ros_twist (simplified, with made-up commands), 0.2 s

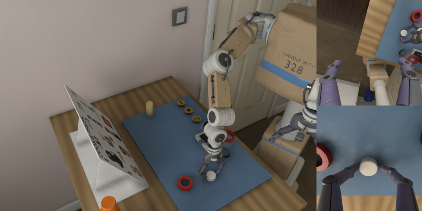R 473 -157 34, 4 9 -100, -92 40 0, 46, tips 0 -32 146, 0 31 146. L 427 79 328, 0 0 -100, 0 -100 0, 126, tips 0 75 146, 0 -74 147. Base. Camera 1100 98 978, -57 -50 -65, -64 76 -2

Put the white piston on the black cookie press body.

right_twist: {linear: {x: 0.000, y: 0.000, z: 0.000}, angular: {x: 0.00, y: 0.00, z: 0.00}}
right_gripper: {position: 0.037}
right_thumb: {thumb_x: 0.000, thumb_y: 0.020, thumb_z: 0.000}
right_index: {index_x: 0.000, index_y: -0.018, index_z: 0.000}
left_twist: {linear: {x: 0.000, y: 0.000, z: 0.000}, angular: {x: 0.00, y: 0.00, z: 0.00}}
left_gripper: {position: 0.126}
left_thumb: {thumb_x: 0.000, thumb_y: 0.000, thumb_z: 0.000}
left_index: {index_x: 0.000, index_y: 0.000, index_z: 0.000}
cmd_vel: {linear: {x: 0.000, y: 0.000}, angular: {z: 0.00}}
